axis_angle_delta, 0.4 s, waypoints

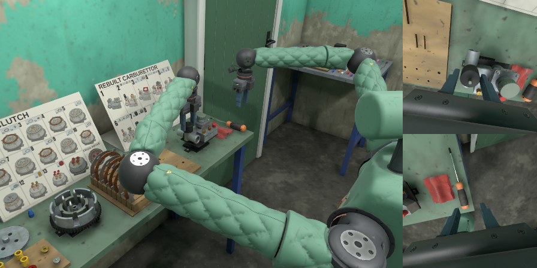R 732 -369 972, 0 0 -100, -2 -100 0, 46. L 806 -73 954, 0 0 -100, -4 -100 0, 48. Base. Camera 49 835 1626, 52 -68 -52, -79 -61 2

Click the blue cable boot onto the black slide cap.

right position: 0.0 0.0 0.0
left position: 0.0 -0.1 2.2
base: 0.0 0.0 0.0
